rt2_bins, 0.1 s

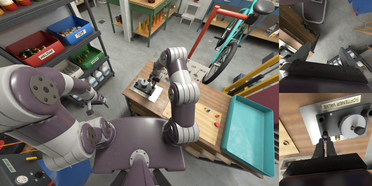R 505 -153 122, -1 1 -100, 57 82 0, 13. L 236 248 280, 0 0 -100, 0 100 0, 94. Base. Camera 7 -2 855, 48 -1 -88, -3 -100 0

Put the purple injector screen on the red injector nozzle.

0 128 128 125 128 128 128 228 128 128 128 128 128 128 0 128 128 128
